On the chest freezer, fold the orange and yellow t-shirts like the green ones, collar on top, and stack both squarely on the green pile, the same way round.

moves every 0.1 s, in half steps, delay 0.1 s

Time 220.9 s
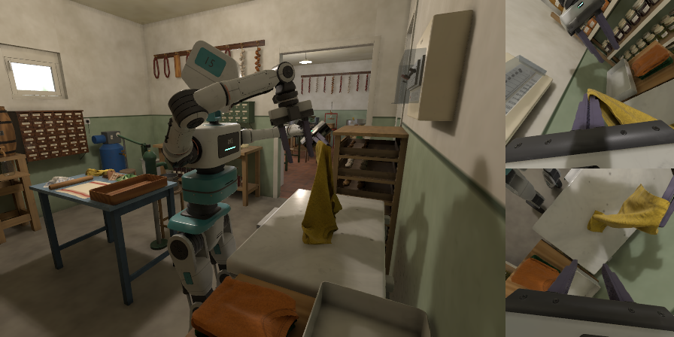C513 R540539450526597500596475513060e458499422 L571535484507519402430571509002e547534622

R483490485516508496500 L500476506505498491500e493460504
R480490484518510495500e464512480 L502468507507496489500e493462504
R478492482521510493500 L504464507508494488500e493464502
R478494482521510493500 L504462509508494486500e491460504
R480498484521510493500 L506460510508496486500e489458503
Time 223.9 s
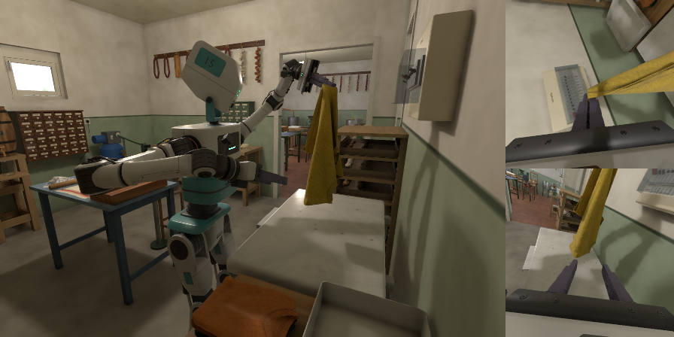C513 R521557445577532555562481424060e395543413 L577481497548537421481593532002e532491616

R509516519521510491500
R511514520521510493500e492516506
R513512520521510493500e497514503
R513508520519508493500
R510510517516508496500
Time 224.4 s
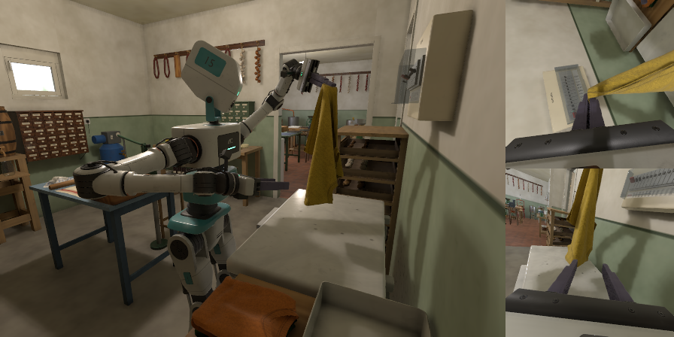C513 R524560450583516553554492416060e393546414 L577480497548537421481593532002e532490616

R510506515513506497500
R509504511509506496500
R506504508507504498500
R503502505e505496497
Re501496498
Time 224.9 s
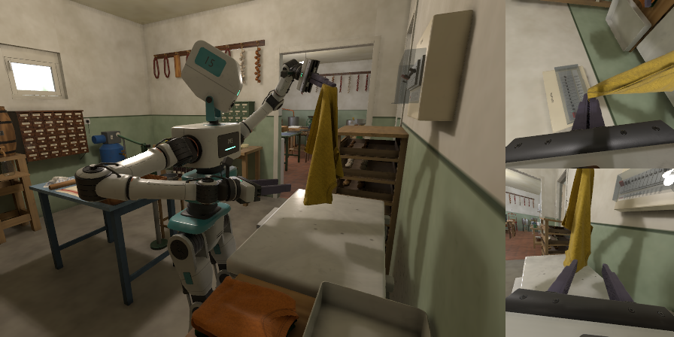C513 R526562453586509549550499413060e394547414 L577481497548537421481593532002e532490616

R500500500500500500500
R500500500
hold
hold
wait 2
R499498502501500498500 L500500500500498500500
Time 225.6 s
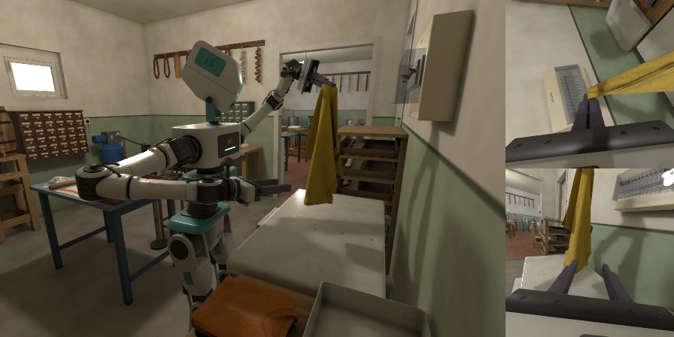C513 R527562453586509549550499413060e394547414 L577481497548537421481593532002e532491616

R501496504e501494498 L500500500500496500500
R504492509503502497500e503490497 L501500498500490500500
R505490514504502495500 L501500496500484500500
R506488516504502493500 L502500494502480501500
R507486519505504491500 L502498494500476500500
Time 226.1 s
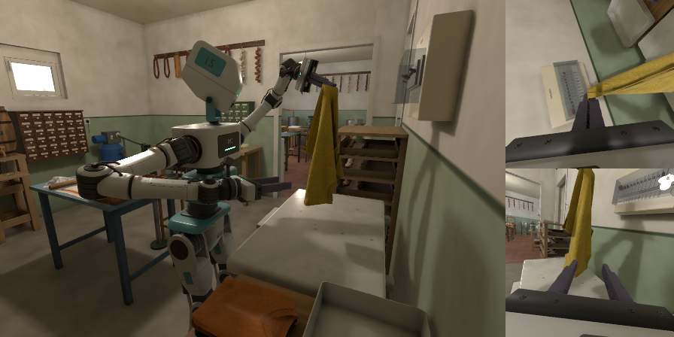C513 R527560456587505549549499413060e395546413 L577481497555537426478593530002e530488615

R509484521505504491500e509508496 L505500495501474498500
R508482523505504491500e512504495 L504500495501474498500
R508484523503502490500e515496492 L504500495500474500500
R507486521503502490500e517488490 L504498495500474500500
R507484519505504491500e520480489 L504498495500474500500
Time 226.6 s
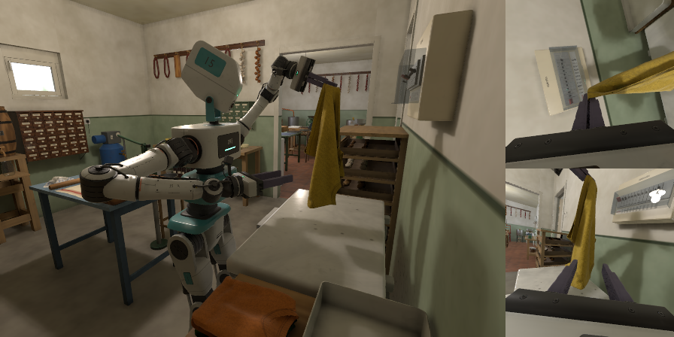C513 R530556462589495546546499411060e398547412 L578481495572538442471593524002e524480607

R505484518505504491500 L503500497500472500500
R503490511 L504500495498472499500
L504500495498474499500
L501498496501484498500
L500500500500494500500
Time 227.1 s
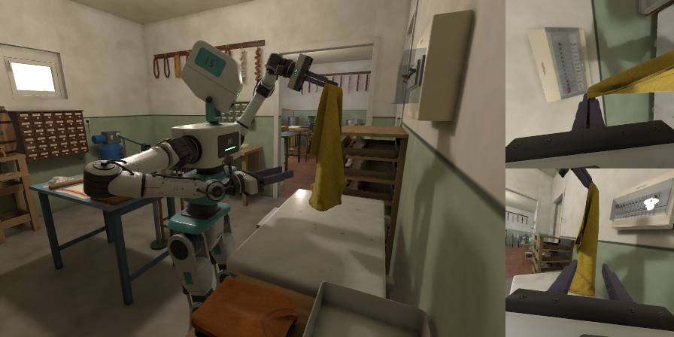C513 R531553465589490544544499410060e402543410 L579480493584537461466593516002e518474594

R502498501
L502500501
hold
hold
hold
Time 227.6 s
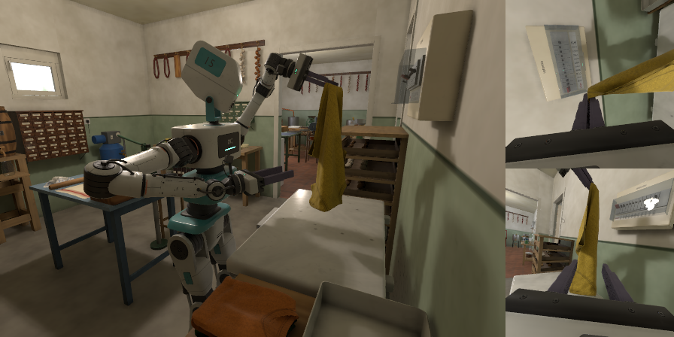C513 R531553465589490544544499410060e402543410 L579480494585537462466593515002e517473592

hold
hold
hold
hold
hold
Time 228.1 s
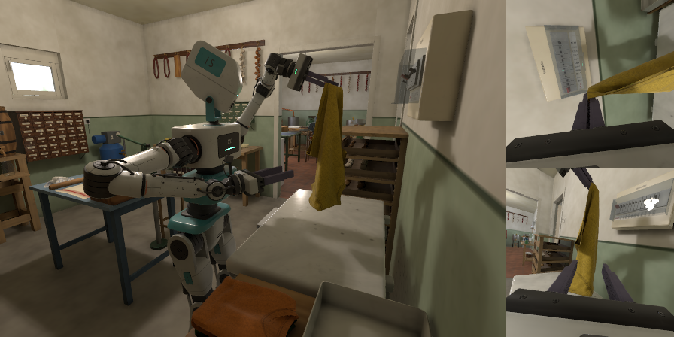C513 R531553465589490544544499410060e402543410 L579481493585537462466593515002e517473592

hold
hold
hold
hold
hold
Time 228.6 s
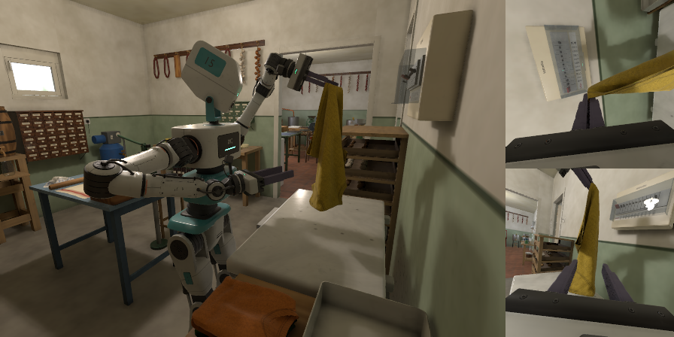C513 R531553465589490544544499410060e402543410 L579481494585537462466593515002e517473592

hold
hold
hold
hold
hold
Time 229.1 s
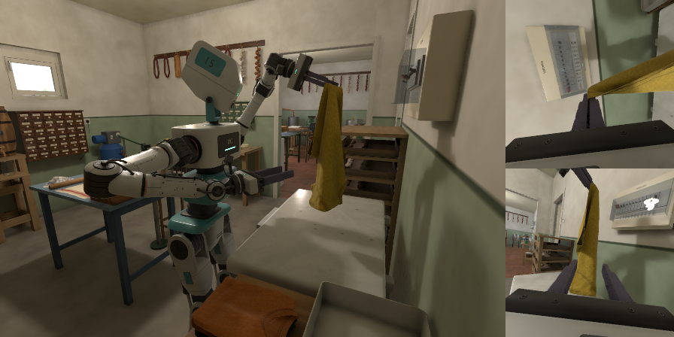C513 R531553465589490544544499410060e402543410 L579481494585537462466593515002e517473592

hold
hold
hold
hold
hold
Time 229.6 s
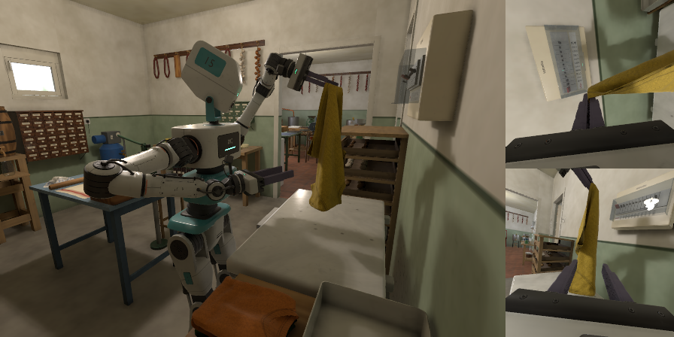C513 R531553465589490544544499410060e402543410 L579481494585537462466593515002e517473592

hold
hold
hold
hold
hold
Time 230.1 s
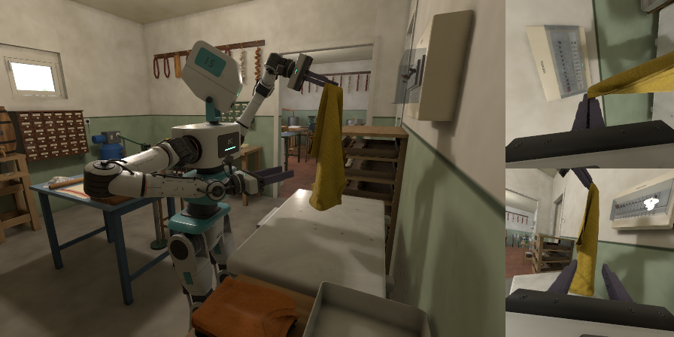C513 R531553465589490544544499410060e402543410 L579481494585537462466593515002e517473592

hold
hold
hold
R501502496
R502504492499498502500
R504504487499496504500
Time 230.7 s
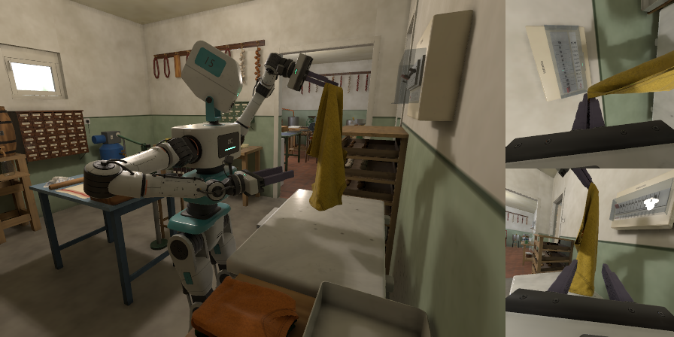C513 R531553464589490544545499410060e402543410 L579481494585537462466593515002e517473592

R505506481498496506500
R507508475496494507500 L499502498
R506510471495494509500 L500506494
R508512471495494509500 L500512485
R508510471495494509500 L500516479
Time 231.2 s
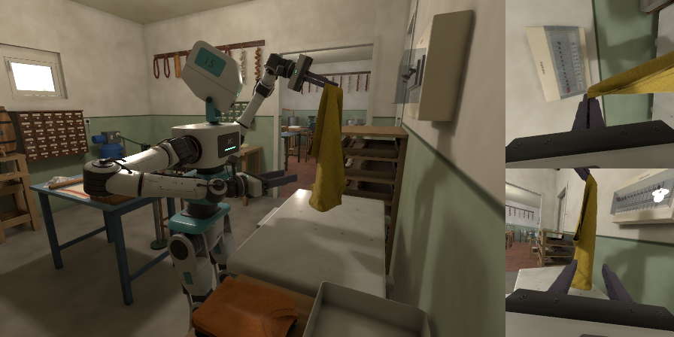C513 R533556457587498550550499413060e402542410 L579482492584537462466593515002e517474591

R508510471495494509500 L499518473
R508512471495494509500 L496522468e493498471
R508512471495494509500 L497526466
R508510471495494509500 L496526464
R507510475498496508500 L497526464
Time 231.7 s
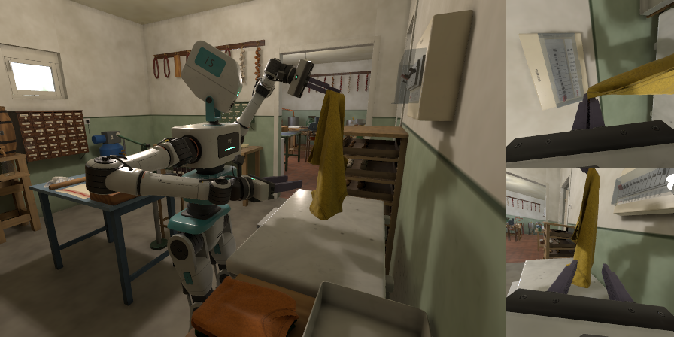C513 R535559449583508555555499416060e405540409 L578488483585537462466593515002e517474583

R506506479498496506500 L497526464
R504504485497496503500 L497526464
R503502490497498503500 L497526464
R501502496499500502500 L497526464
L497526466
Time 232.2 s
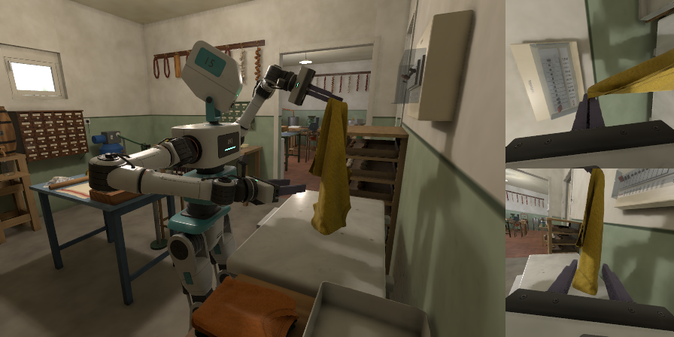C513 R536560445582512557557500418060e407539408 L578496473585537462466593515002e517477574

L497526466
L497526466
L498522470
L498516477
L498510485
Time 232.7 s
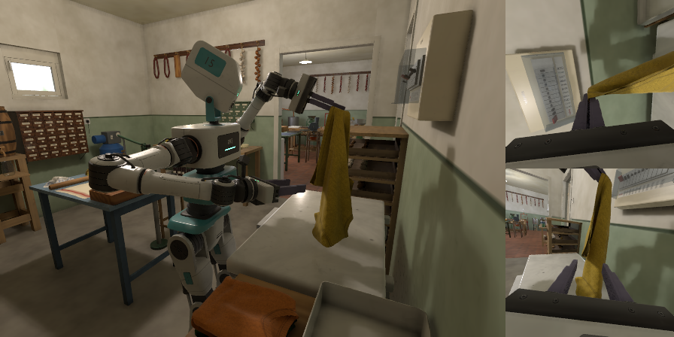C513 R536560445582512557557500418060e407539408 L577502464585537462466593515002e517480565

L500506494
L499502498
hold
L500500500
hold
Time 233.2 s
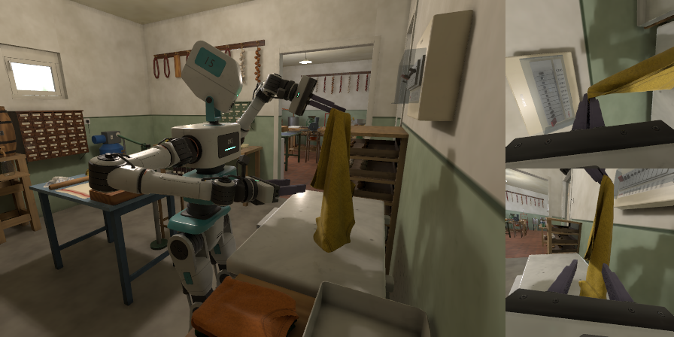C513 R536560445582512557557500418060e407539408 L577503463585537462466593515002e517480564

hold
hold
hold
hold
hold
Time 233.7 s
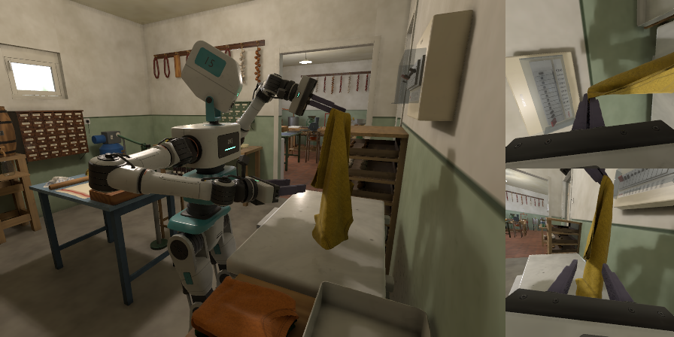C513 R536560445582512557557500418060e407539408 L577503464585537462466593515002e517480564

hold
hold
hold
hold
hold
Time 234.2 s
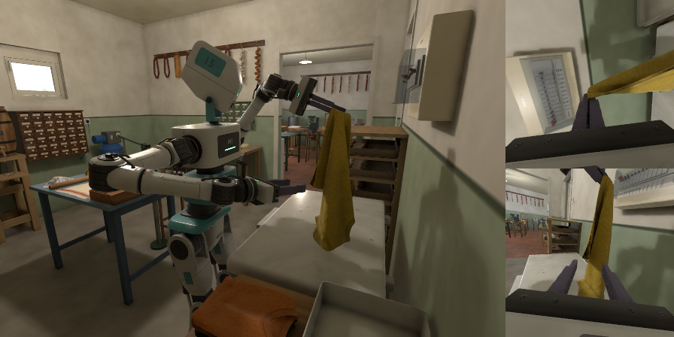C513 R536560445582512557557500418060e407539408 L577503464585537462466593515002e517480564

hold
hold
hold
hold
hold
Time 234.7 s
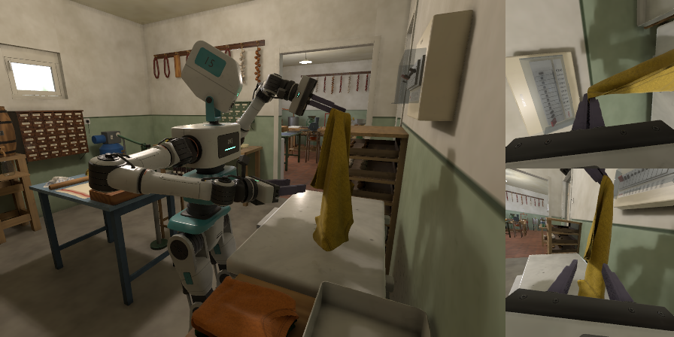C513 R536560445582512557557500418060e407539408 L577503464585537462466593515002e517480564

hold
hold
hold
hold
hold
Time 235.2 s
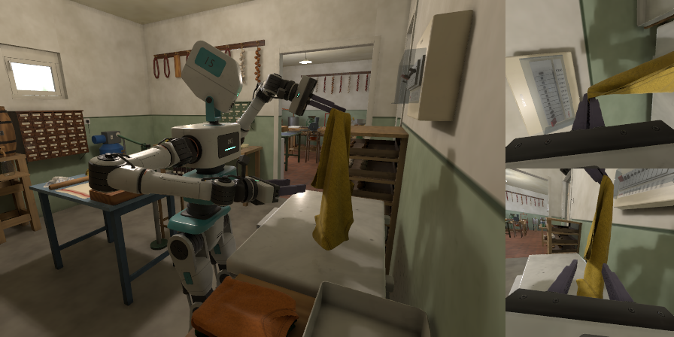C513 R536560445582512557557500418060e407539408 L577503464585537462466593515002e517480564

hold
hold
hold
hold
hold
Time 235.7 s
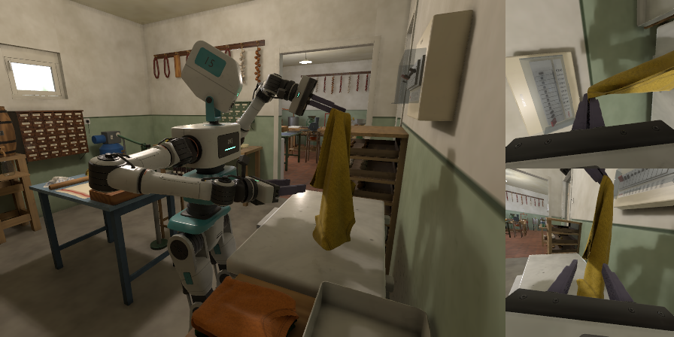C513 R536560445582512557557500418060e407539408 L577503464585537462466593515002e517480564

hold
hold
hold
hold
hold
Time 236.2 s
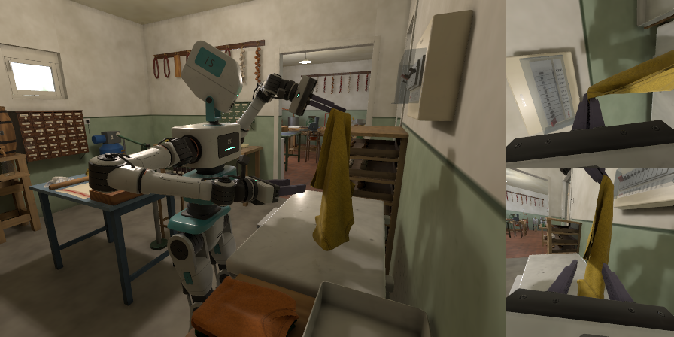C513 R536560445582512557557500418060e407539408 L577503464585537462466593515002e517480564

hold
hold
hold
hold
R503500503
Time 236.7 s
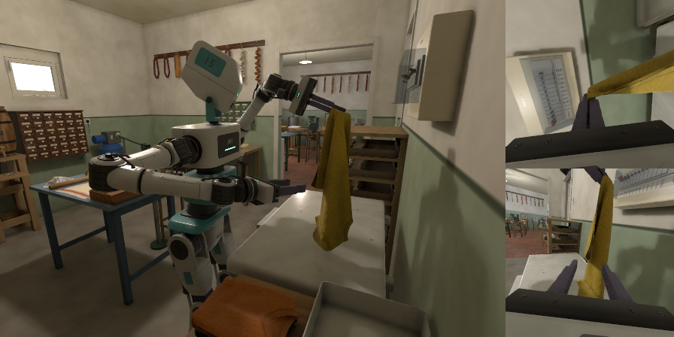C513 R536560445582512557557500418060e407539408 L577503464585537462466593515002e517480564

R508502508500500500497
R514504516
R519506522
R524508525
R530506527500500500497
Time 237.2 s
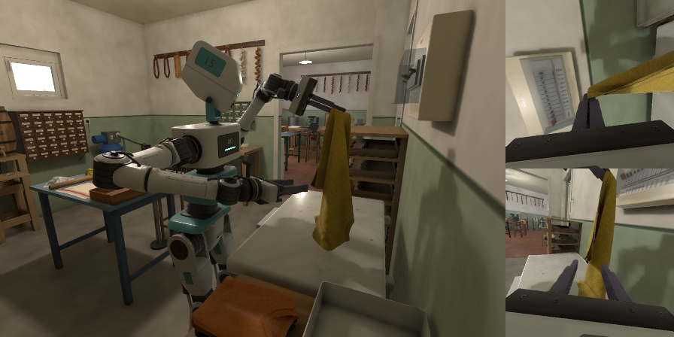C513 R540561449582512557557500418057e410537407 L577503464585537462466593515002e517480564

R532506527
R532508527
R531508529
R532506527500500500497
R534506526
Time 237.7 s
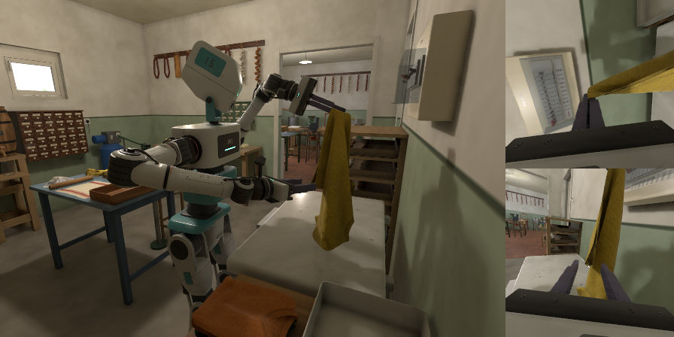C513 R550563458581512557557500418051e424535405 L577503464585537462466593515002e517480564

R534506526
R531506523
R526504520500502500497
R517502513
R511502507
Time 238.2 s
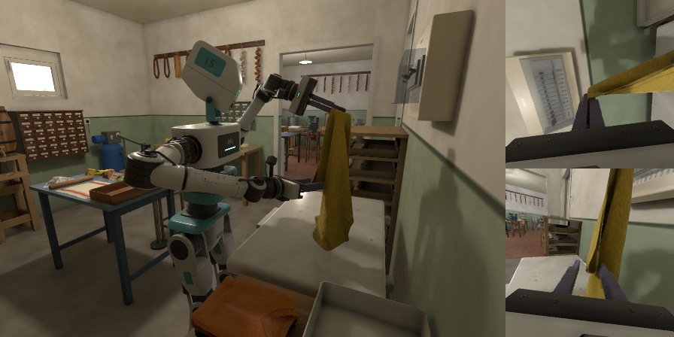C513 R557564464582512556557500418048e432536405 L577503464585537462466593515002e517480564

R505500504
hold
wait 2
R500500500500500500489
hold
hold
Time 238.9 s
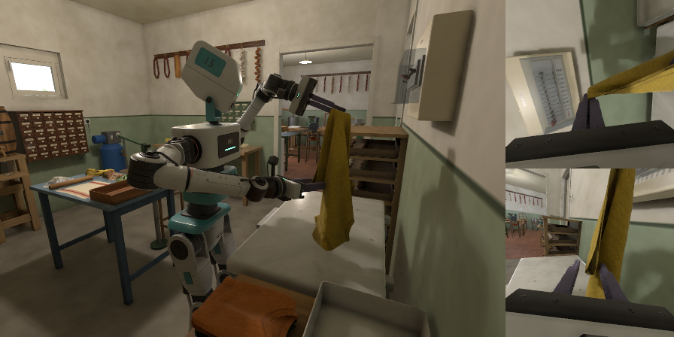C513 R558564464582512556557501418048e434537405 L577503464585537462466593515002e517480564

hold
hold
hold
R500500500500500500489
hold
hold
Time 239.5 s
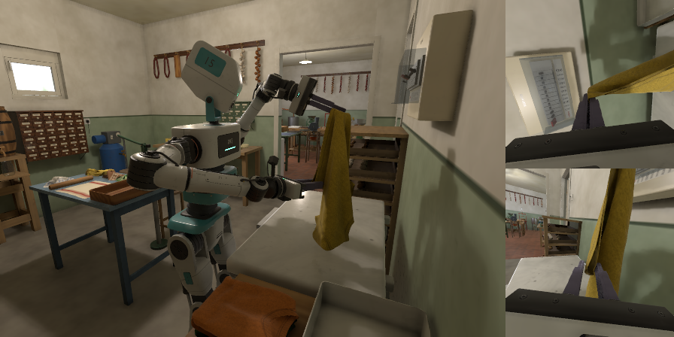C513 R558564464582512556557501418026e434537405 L577503464585537462466593515002e517480565

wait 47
R502500501500500500490
hold
hold
hold
R500500500500500500497
hold
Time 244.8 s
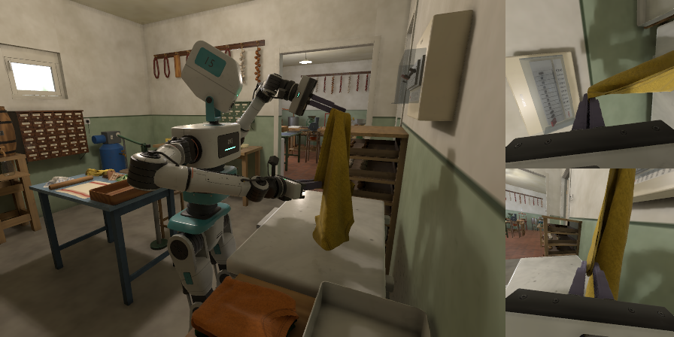C513 R558564464582512556557501418016e434537405 L577503464585537462466593515002e517480564

hold
hold
R500500500500500500493
R499500502500500500493
R499500502500500500495
hold
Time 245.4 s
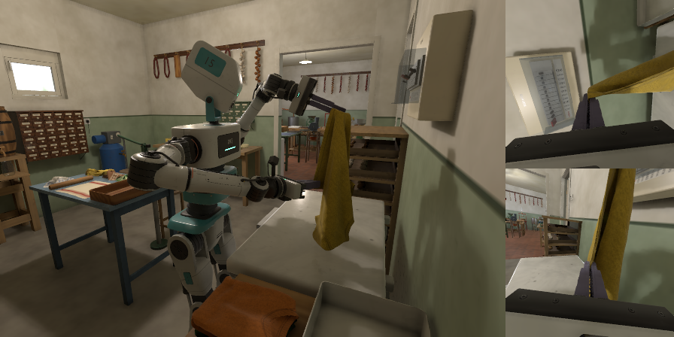C513 R558564465582512556557501418003e434537405 L577503464585537462466593515002e517480564

hold
hold
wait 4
R502500501
hold
hold
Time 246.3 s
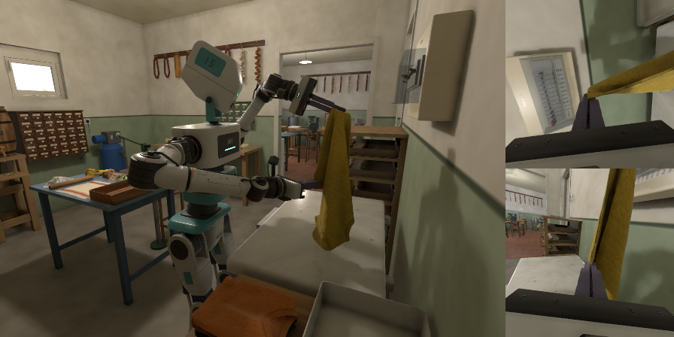C513 R558564465582512556557501418002e434537405 L577503464585537462466593515002e517480564

hold
Re498510499
Re496522499 Le498504499
Re494526500 Le498498499
Re496524501 Le500494500
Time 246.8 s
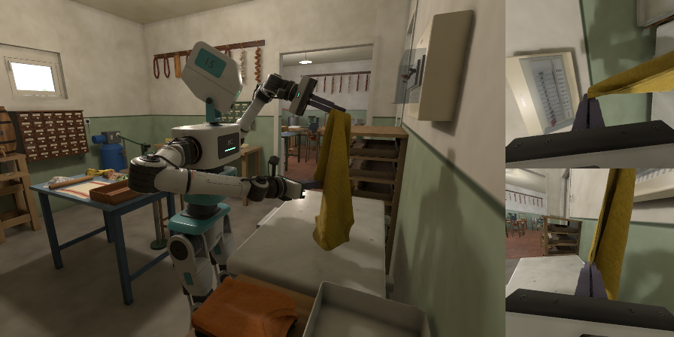C513 R559564465582512556557500418002e434539405 L577503464585537462466593515002e516481564

Re498522501
Re495526503
Re495526503 Le501498498
Re497526503
hold
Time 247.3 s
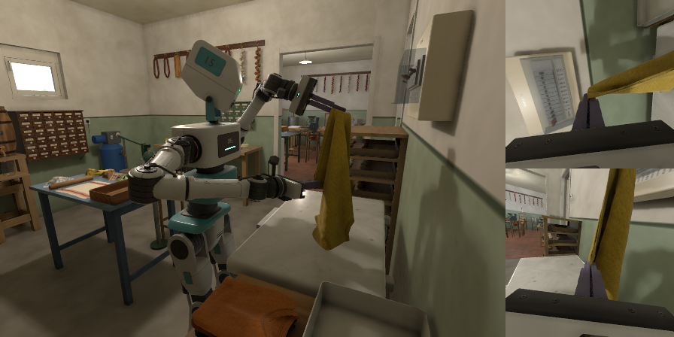C513 R559565465582512556557500418002e432546405 L577503464584537462466593515002e517480564

Re497524503 L500498500
Re497530503
Re496532505
Re498530506
Re498528506
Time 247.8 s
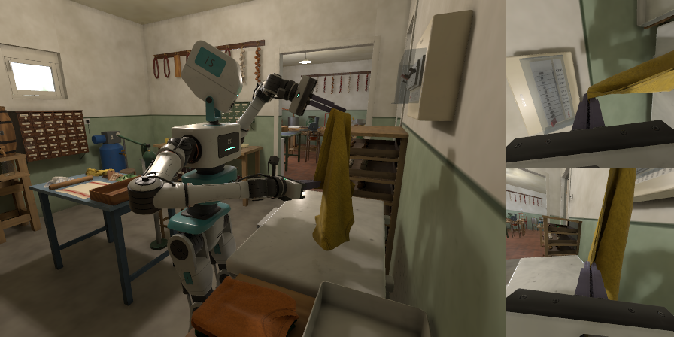C513 R559564465582512556557500418002e431555406 L577503463585537462466593515002e516480564

Re500534508
Re499536510
Re499536510
hold
R500500500 L501500502
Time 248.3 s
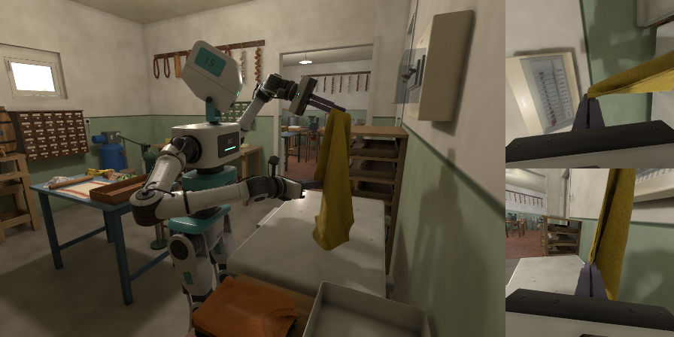C513 R559564465582512556557501418002e431562408 L577503464585537462466593515002e516480564

R499498498498502501500 L502498507
R499496496496504501500 L504498509
R499492496496506501500 L505496512500502500500
R498492493495506503500 L508496515
R498490493491508502500 L508496517
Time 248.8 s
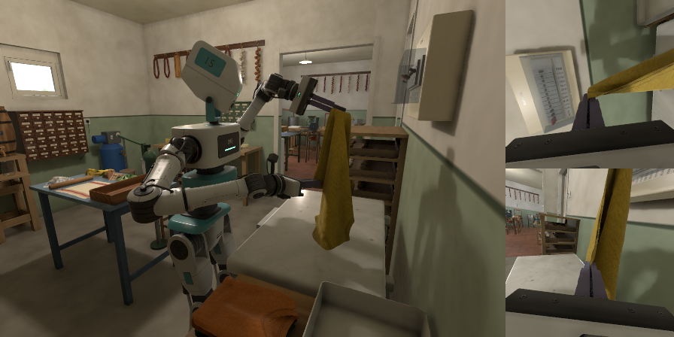C513 R558563464584514553554499416002e430560407 L578503466584537461466593516002e517480567

R496488493489508501500 L507498519499502502500
R496484491489508503500 L510498524
R497484489487510503500 L512498526500502500500
R497482489485510502500 L512498524500502500500
R497480489485510502500 L510498524501502502500
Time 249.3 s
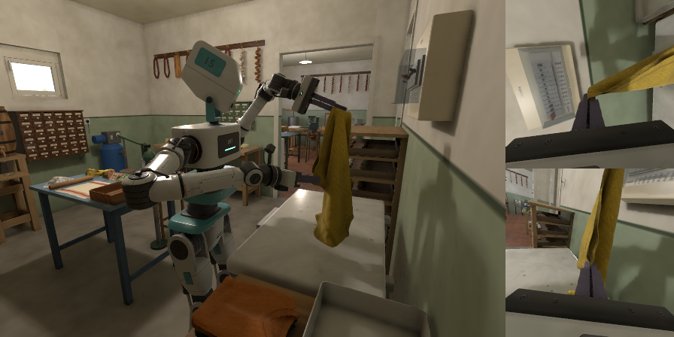C513 R557559461587521544547490412002e428550405 L581502472583538459466593517002e520479573

R497480489483510502500 L510498525501504502500
R499480489483510502500 L510500525
R501478490483508502500 L510500524500502500500
R498480491481508501500 L508500523500502500500
R499478489481508501500 L508502523
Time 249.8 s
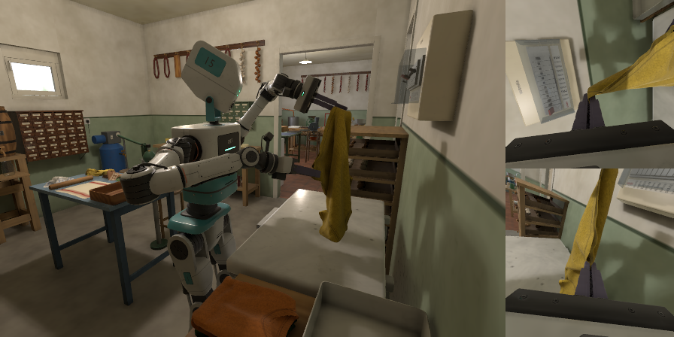C513 R557554458590529533540476411002e429546405 L584502478582539457466592518002e522479581

R499478489481508503500 L508502523500502500500
R500478492481506503500 L510502524499504502500
R500478494481506503500 L508504523
R500478494480506505500 L509504521500502500500
R500476492480506505500 L509502521502502501500
